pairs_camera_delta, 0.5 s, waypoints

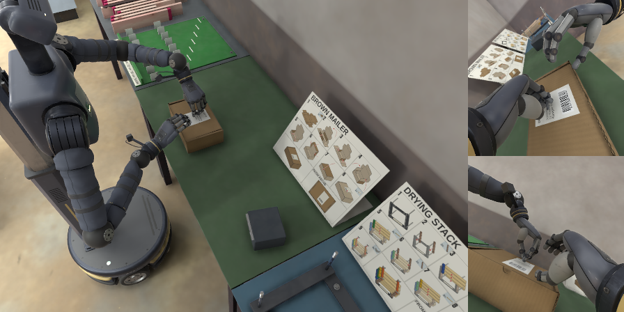R -217 -129 1374, 54 -28 79, 40 -74 -54, 51, tips 15 14 124, 21 80 125, 4 80 125, -12 81 121, -27 82 109. L -171 -186 1454, 8 70 71, -55 -56 62, 0, tips 14 -48 120, 23 -52 126, 2 -51 125, -12 -51 122, -27 -53 109. Base. Camera 1933, 0 -61 -79

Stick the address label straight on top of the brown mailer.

R: position x=+36 y=+41 z=-52 rotation rx=-0.7 ry=-11.1 rz=-13.2 grip=+1 thumb thumb_x=+0 thumb_y=+0 thumb_z=+0 index index_x=+0 index_y=+0 index_z=+0 middle middle_x=+0 middle_y=+0 middle_z=+0 ring ring_x=+0 ring_y=+0 ring_z=+0 little little_x=+0 little_y=+1 little_z=+0 | L: position x=-2 y=+11 z=+13 rotation rx=-0.1 ry=-0.1 rz=+0.1 thumb thumb_x=+0 thumb_y=-4 thumb_z=-2 index index_x=+1 index_y=+2 index_z=-1 middle middle_x=+1 middle_y=+2 middle_z=-2 ring ring_x=+0 ring_y=+0 ring_z=+0 little little_x=+0 little_y=+0 little_z=+0 | base forward=+0 left=+0 turn_left=+0.0
